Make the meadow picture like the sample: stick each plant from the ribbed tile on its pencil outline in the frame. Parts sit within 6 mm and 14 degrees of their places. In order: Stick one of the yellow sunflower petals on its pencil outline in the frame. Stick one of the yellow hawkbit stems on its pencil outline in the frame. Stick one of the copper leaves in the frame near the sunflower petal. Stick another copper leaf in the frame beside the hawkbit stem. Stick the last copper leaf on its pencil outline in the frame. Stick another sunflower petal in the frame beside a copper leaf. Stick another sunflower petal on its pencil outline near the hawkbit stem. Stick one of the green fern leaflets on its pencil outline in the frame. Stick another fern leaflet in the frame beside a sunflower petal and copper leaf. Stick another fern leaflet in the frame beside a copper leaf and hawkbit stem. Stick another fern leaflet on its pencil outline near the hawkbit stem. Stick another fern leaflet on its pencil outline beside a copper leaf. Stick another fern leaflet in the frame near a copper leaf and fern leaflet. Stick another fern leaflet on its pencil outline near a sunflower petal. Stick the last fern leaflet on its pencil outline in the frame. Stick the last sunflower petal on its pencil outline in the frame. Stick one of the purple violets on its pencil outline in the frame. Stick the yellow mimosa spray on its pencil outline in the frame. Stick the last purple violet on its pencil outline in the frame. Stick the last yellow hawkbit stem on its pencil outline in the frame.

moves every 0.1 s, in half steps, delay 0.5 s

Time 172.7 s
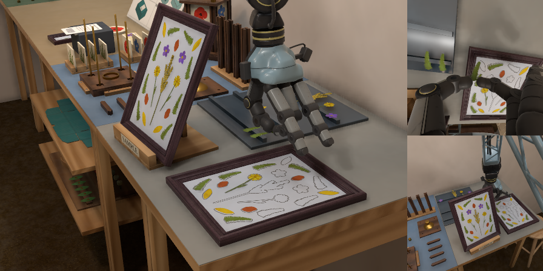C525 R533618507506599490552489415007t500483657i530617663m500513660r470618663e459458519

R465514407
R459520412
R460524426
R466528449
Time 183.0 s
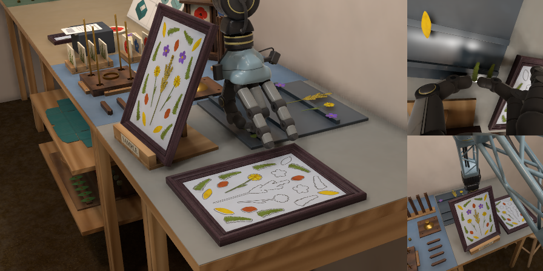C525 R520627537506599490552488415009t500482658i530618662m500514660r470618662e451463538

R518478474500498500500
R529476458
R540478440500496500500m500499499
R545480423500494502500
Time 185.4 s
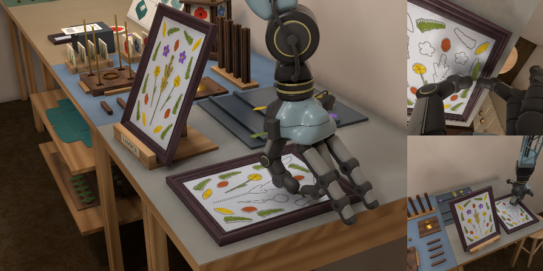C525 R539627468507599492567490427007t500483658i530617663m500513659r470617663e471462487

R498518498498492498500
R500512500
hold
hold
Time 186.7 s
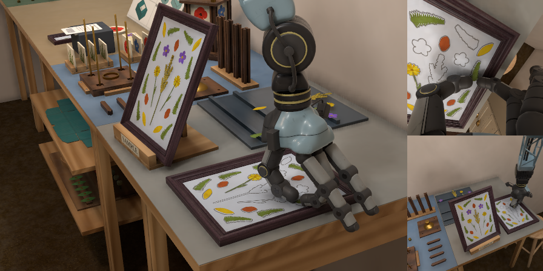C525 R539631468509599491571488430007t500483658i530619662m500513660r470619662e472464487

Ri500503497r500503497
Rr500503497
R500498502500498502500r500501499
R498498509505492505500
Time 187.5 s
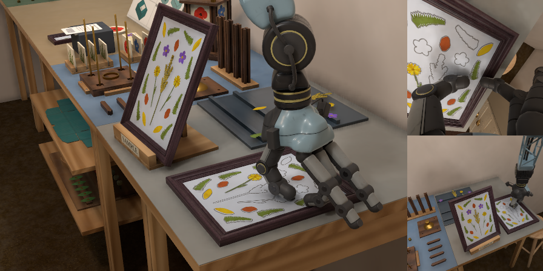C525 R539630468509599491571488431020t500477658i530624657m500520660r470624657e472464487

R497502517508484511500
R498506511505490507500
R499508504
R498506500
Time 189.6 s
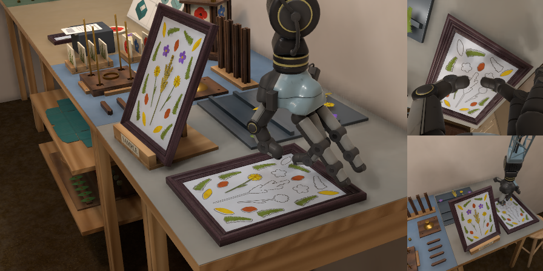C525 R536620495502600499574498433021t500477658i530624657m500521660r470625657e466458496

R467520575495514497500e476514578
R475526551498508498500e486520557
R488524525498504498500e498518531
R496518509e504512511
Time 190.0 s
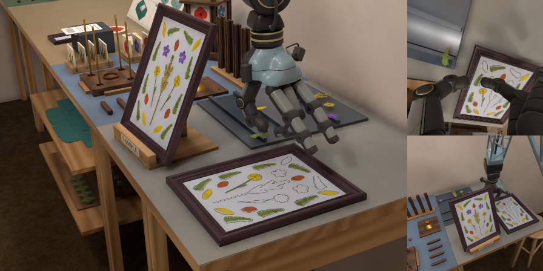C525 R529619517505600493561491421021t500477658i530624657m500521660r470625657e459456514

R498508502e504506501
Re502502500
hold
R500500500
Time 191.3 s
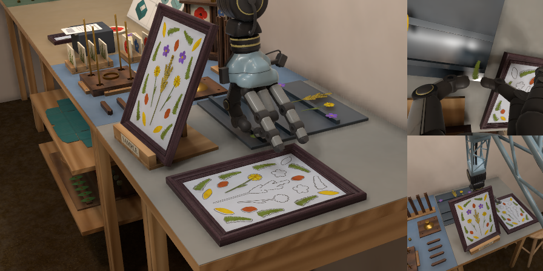C525 R524628530506599489552488416021t500477658i530624657m500521660r470625657e457462528

Rt500505500m500495500
R500500500
Rt500504500m500495500
Rt500503500m500495500
Rt500503500m500501500
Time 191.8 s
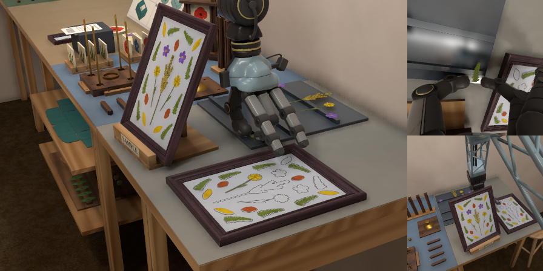C525 R524629530506599489552488415021t500477658i530624657m500521660r470625657e457463528

Rt500499500m500499500
Rt500499499i500498502m500498499r500497503
Rt500499499i500496504m500497499r500495504
Ri500495504
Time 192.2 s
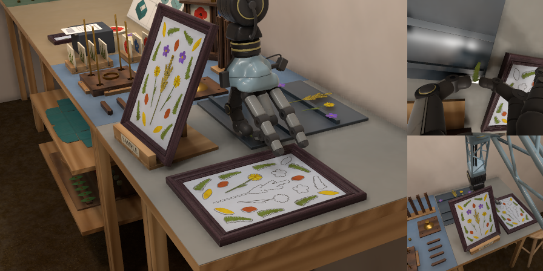C525 R524629530506599489552488415012t500481658i530624657m500516660r470625657e457463528

hold
R500496500r500498502
R500490500i500499501r500498502
R500484498i500499501
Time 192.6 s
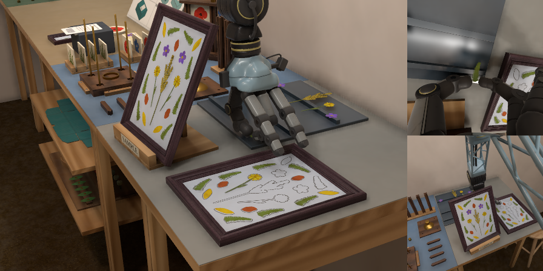C525 R524629530506599489552488415011t500481658i530624658m500516660r470624658e457463528

R503480493500498500500t500501500
R511474480502488502500m500499500
R521468462502474502500t500502501i500507494m500498501r500507494
R532470441502458502500t500505501m500496501
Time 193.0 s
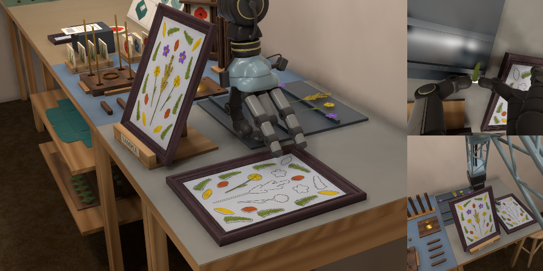C525 R524628530506599489552488415010t500481657i530619662m500515660r470620661e457462528

R540476428502446502500m500495500
R543482423502440502500t500500499i500501499m500499499r500501499
R541488423502440502500t500502499i500497502m500496498r500498502
R540494428502440502500i500495504r500497503
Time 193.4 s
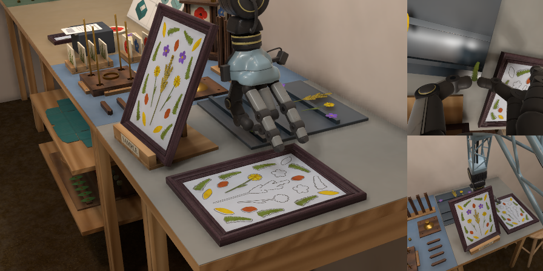C525 R525623527507599490557488419008t500482657i530618662m500514660r470618662e457458522

R540496430502438502500t500502499i500496504r500497503
R540500428502438502500i500497503
R539504426500440502500
R541514425500442502500
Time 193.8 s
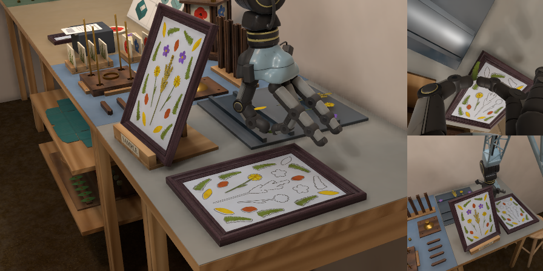C525 R534619512509599494585490448005t500484659i530624657m500512661r470624657e463455501

R542522427502446502500
R532532441502458502500
R519536462500472500500i500499501
R509528484500486500500
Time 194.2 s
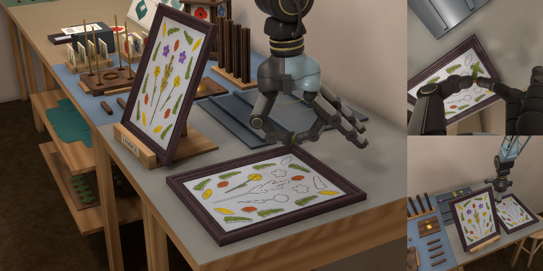C525 R543618496509600499599491492005t500484659i530619662m500512661r470621661e469458479

R503518495
Ri500500499
hold
Ri500500499
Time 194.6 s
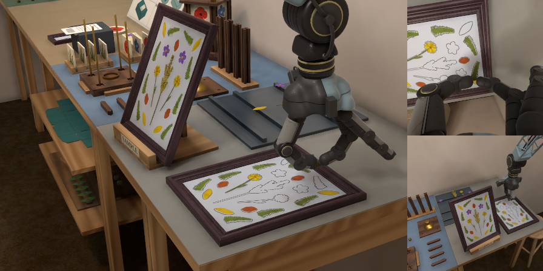C525 R551624482507600503596493528005t500484659i530618662m500512661r470620661e474467463

hold
R500502500
R500510500498508500500
R498518500498514500500
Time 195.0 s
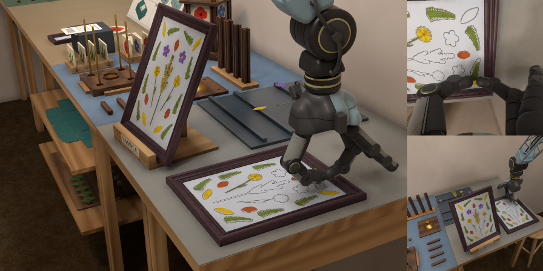C525 R551627481507600503594493532005t500484659i530617663m500512661r470620661e475469461

R498518502500512500500
R500512500500506500500
hold
R500502500
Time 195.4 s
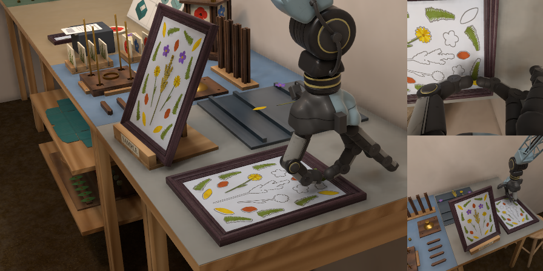C525 R551628481507600502595493530005t500484659i530617662m500512661r470620661e475469463

hold
R500500500
hold
Rt500500499i500502499m500499499r500501499
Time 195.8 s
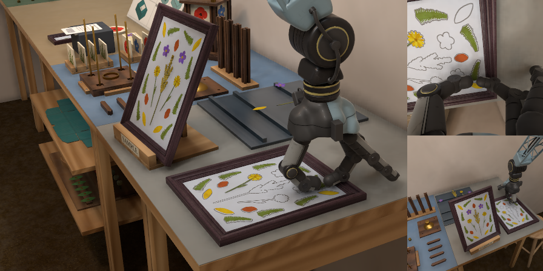C525 R551631481507600502597493524005t500484659i530617662m500512661r470620661e477471464

R500502500t500497499i500504498m500504499r500503497
Rt500494500i500505496m500508499r500505496
R500498500t500494500i500505496m500509500
R500496500t500495500m500508501
Ri500505496m500505500
R500498500t500499500i500502498m500503500
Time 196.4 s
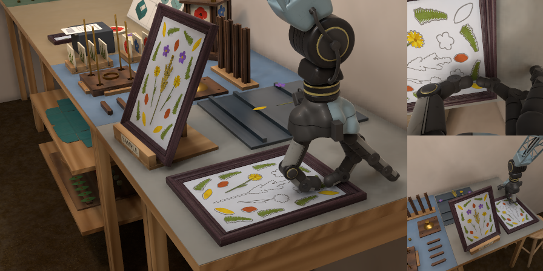C525 R551631481507600502597493524006t500483658i530619662m500512661r470620661e477471464

hold
hold
Ri500503498
Rt500502500i500502498
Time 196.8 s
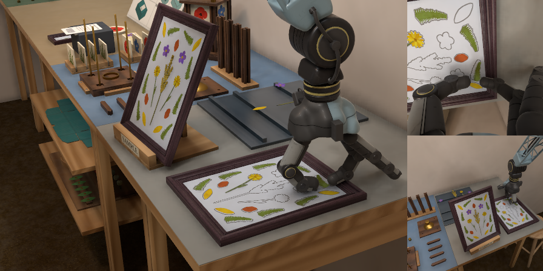C525 R551630481507600502597493524020t500478658i530624658m500521660r470624657e477471464

R496498501499506496500t500503500m500495500
R494498503501514494500t500501499i500499501m500498499r500498502
R494498503501514494500i500496503r500496503
R496502501501512494500t500501500i500495504m500500499r500497503
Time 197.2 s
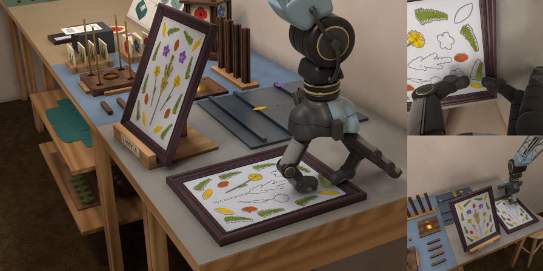C525 R551630481507600502597493524023t500477658i530623658m500523660r470625657e476471464

R498506500i500496503r500497502
R498510502i500497502r500496503
Ri500498502r500497502
Rr500498501
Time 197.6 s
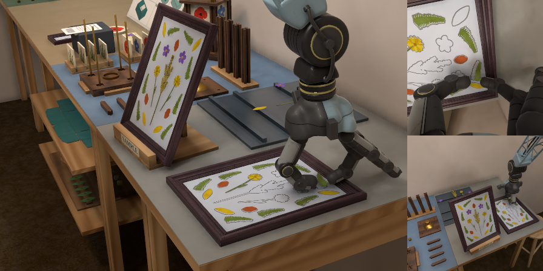C525 R551630481510599502598490517018t500479657i530623659m500521659r470623659e476469467

Rr500499501
hold
hold
hold
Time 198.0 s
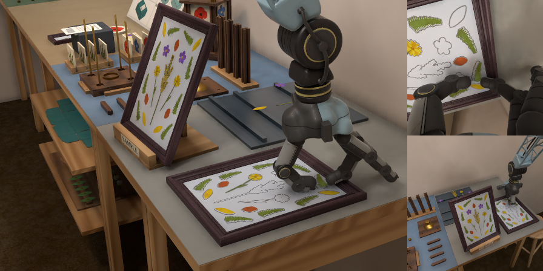C525 R550631482512599502598488514017t500480657i530618662m500521659r470618662e476469468

Rt500499501
hold
hold
hold
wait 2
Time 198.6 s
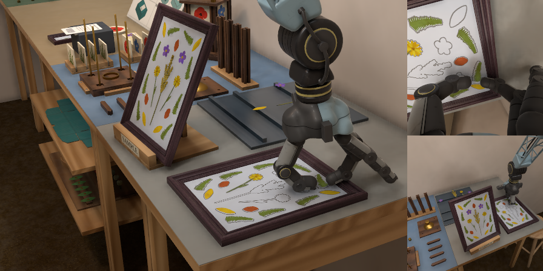C525 R550631482512599502598488514016t500481656i530618663m500521659r470617663e476469468

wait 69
Rt500499501i500499501m500499500
Ri500497502m500498500r500497502
Rr500496503
Rt500500501r500495503
Ri500496502m500499500r500496503
Ri500496503m500499500
Rt500500501i500497502m500499500
Rm500499500r500499501
Rt500500501m500499500
Rt500500501
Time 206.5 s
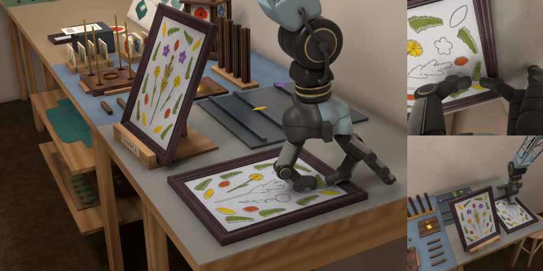C525 R550631482512599502598488514014t500481656i530614666m500519659r470612666e476469468

Rt500500501m500499500
Rt500500501
Rt500500501m500499500
hold
R500502500t500500501
Rm500499500
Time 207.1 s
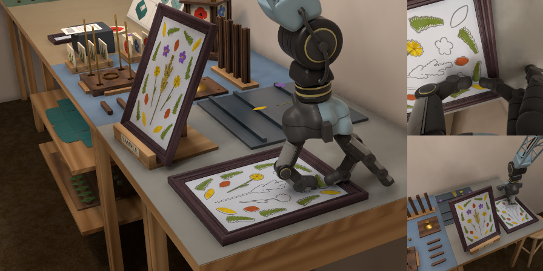C525 R550631482512599502598488514012t500482656i530610668m500517659r470611668e476469468

R502502500t500501500
hold
R502502500m500499500
hold
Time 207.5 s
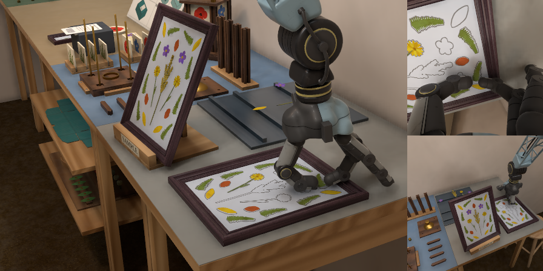C525 R550631482512599502598488514010t500483657i530610668m500516659r470611668e476469468

hold
R500498500
R500494500i500501500r500501499
R502494500500492502500t500500501i500502499
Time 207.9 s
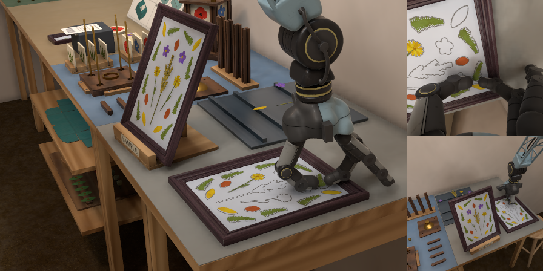C525 R551631482512599502598488514010t500483657i530610668m500516659r470611668e476469468

R504496499499484504500i500502498r500502498
R504498499499480506500i500502498r500503498e504510475
R504498499499480504500t500501500i500503498r500503498
R502498498500488502500i500503498r500503498
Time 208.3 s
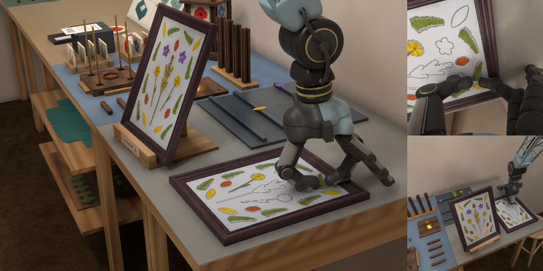C525 R551631482512599502598488514009t500483657i530611668m500516659r470611668e475469468

R500498500500496502500
Ri500501499
Ri500501499r500501499
R502500500r500501499
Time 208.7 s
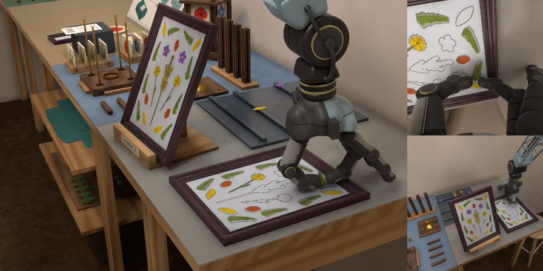C525 R551630482509600502596491526009t500483658i530613666m500516659r470614666e476470463

R502502500498496502500i500501499r500501499
R504504499499494504500r500501499
R502504500499496504500
R500504498i500501500
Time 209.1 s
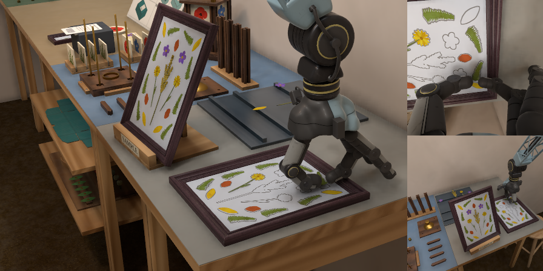C525 R551630481507600502595492529009t500483658i530616664m500516659r470616664e476471463

R500502498500498500500
hold
R500500500
hold
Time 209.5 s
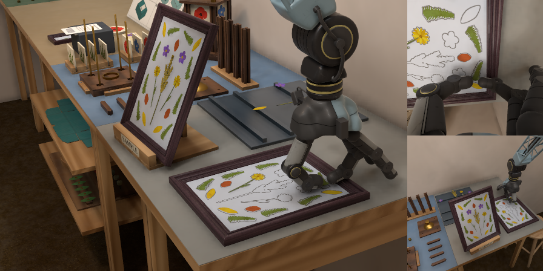C525 R552630481505600502595495532009t500483658i530616663m500516659r470617663e477472462

hold
hold
R500502500
R500502500t500499500
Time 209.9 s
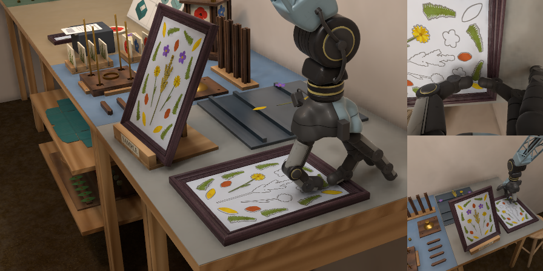C525 R552631481505600502594495533009t500483658i530618663m500516659r470617663e477473462

R500500500m500501500
hold
R500498500t500498500m500502500
R500496500t500498500m500503500
Rt500497500m500504500
Rt500498500
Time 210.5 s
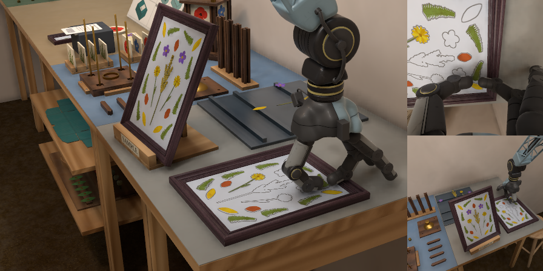C525 R552631481505600502594495533009t500483658i530617663m500516659r470617663e477473462

hold
Rm500501500
hold
R500500500500500498500t500501500i500507494r500508494
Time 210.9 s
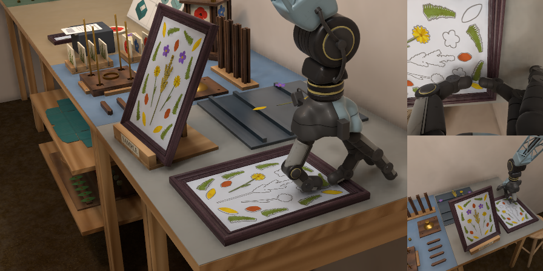C525 R552630481505600502594495533014t500481658i530617663m500518659r470617663e477472462

R500498500502500491500t500503499i500505496m500497499r500506496
R498498502505500485500i500500499m500496499r500499501
R498502500504500487500m500496499r500497503
R500506500t500502499i500496503r500497503
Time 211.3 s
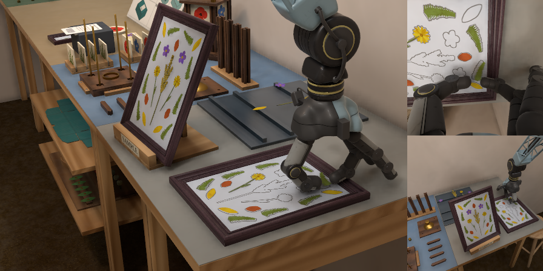C525 R552630481505600502594495533018t500480658i530617663m500521659r470617663e477472462

R500508502t500498501i500506495m500500502r500505496
R500508500i500506495m500501502
Rt500496502
Rm500501501
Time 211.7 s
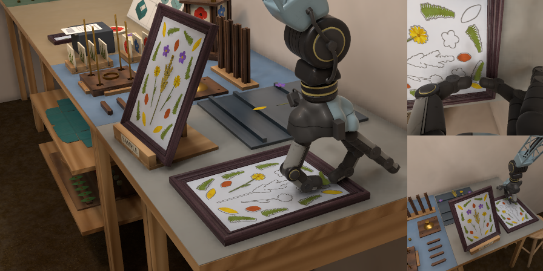C525 R552630481513599504594486533012t500482657i530619661m500517659r470620661e476470462

Rt500496503
Rt500495504
hold
Rt500495504
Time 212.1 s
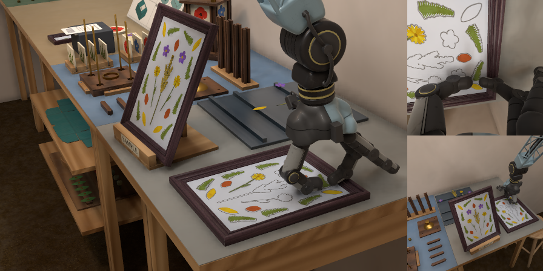C525 R552631481513599504594486533012t500483656i530624657m500518660r470623659e476470462

R500508502502500500500t500495504
Rt500495504
R500508500m500500499
Rt500495505
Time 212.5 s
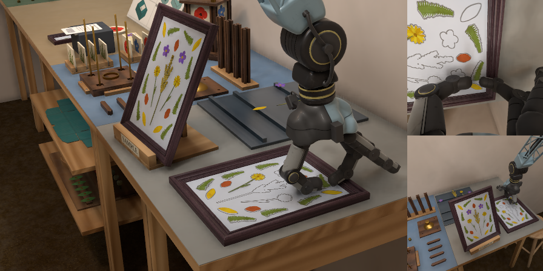C525 R552631481513599504594486533013t500482656i530624657m500518661r470623659e476470462

R498508500t500494505
hold
hold
Rt500499502
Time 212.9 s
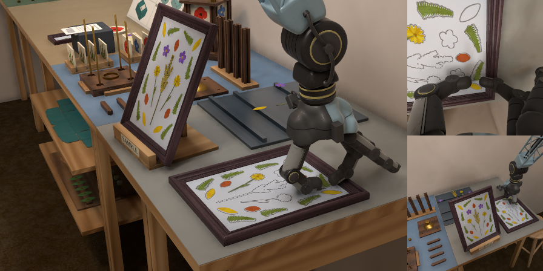C525 R552631481513599505594486532014t500481657i530624657m500518661r470623659e476470461

R498510500t500499501m500499500
R496510499t500501500i500497503m500496499r500499500
Ri500494505r500496503
Rt500500501i500493506m500497499r500495504
R498506500t500500501i500492506m500498499r500497502
Rt500500501i500492506m500498499r500499500
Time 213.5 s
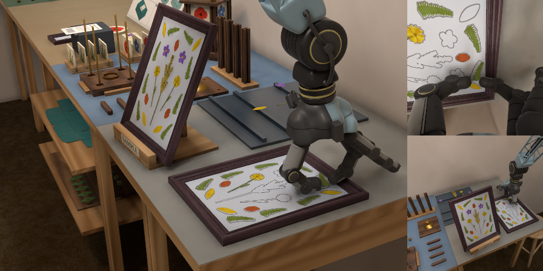C525 R552631481513599505594486532014t500481657i530624657m500518660r470623659e476470461

R498506500i500492506r500501499
Rt500500502i500493505
Rt500500502i500493504m500499500r500504497
hold
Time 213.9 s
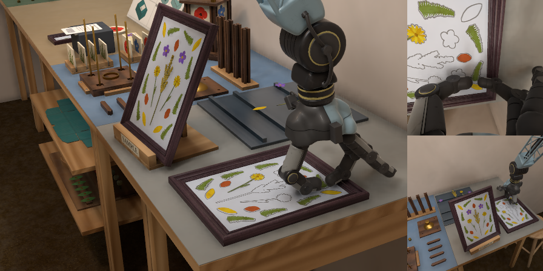C525 R552631481513599505594486532008t500483655i530618662m500514659r470614666e476470461

Rt500500502m500499500
Rm500498500
hold
hold
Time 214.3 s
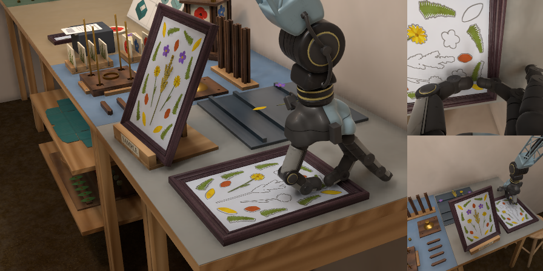C525 R551631481513599505594486532005t500485655i530609669m500513658r470610669e476470461

Rt500500501
Ri500501500
R500502500499500504500t500499502i500502499r500505496
R502496502496500511500i500504498m500499500r500506495
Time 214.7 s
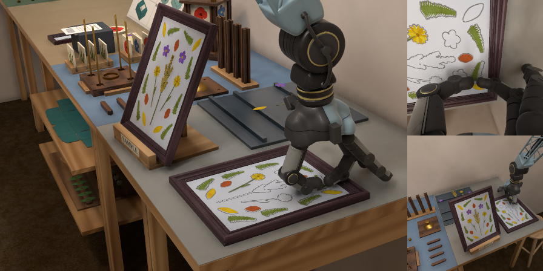C525 R551631481513599505594486532004t500486655i530605671m500513659r470610669e476470461

R504496501496500509500i500505497r500507495
R505498503i500506496r500508494
Ri500506496r500508494
Ri500506496r500506495
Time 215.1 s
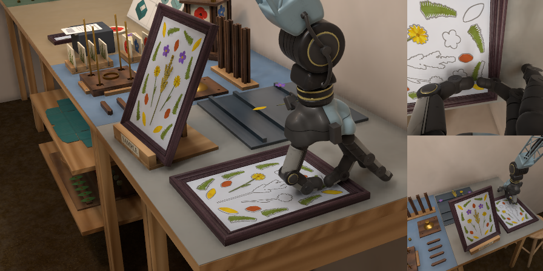C525 R551631481513599504594487532003t500486655i530606670m500513659r470610669e476470461

R500500500i500505496
Ri500504497r500504497
Ri500503497
R502500502i500503498r500504496
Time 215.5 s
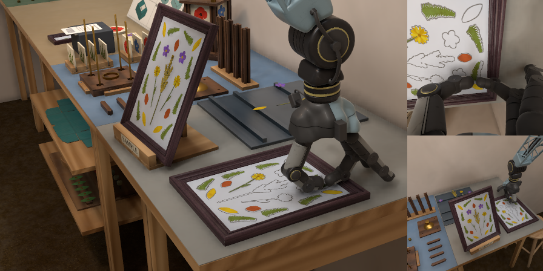C525 R552631482508600502594492533003t500485657i530612667m500512659r470615665e477472463

Ri500502498
R502504502i500502499r500500499
R502506500500500502500
R500506500
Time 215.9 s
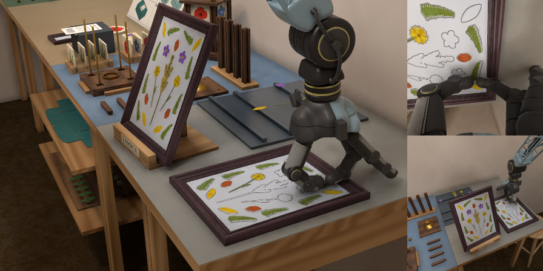C525 R552631482508600502594492533003t500485657i530618662m500512659r470619662e477472463

Ri500501499r500501500
hold
hold
Ri500499500
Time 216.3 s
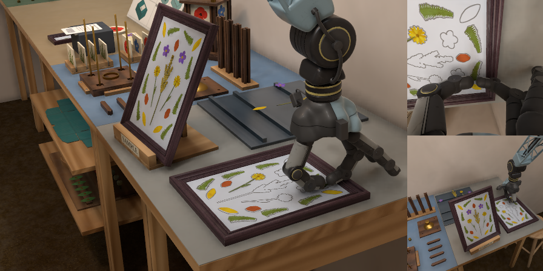C525 R553631482508600502594492533003t500485657i530621660m500512659r470621660e477472463

hold
hold
hold
R498504498502500498500
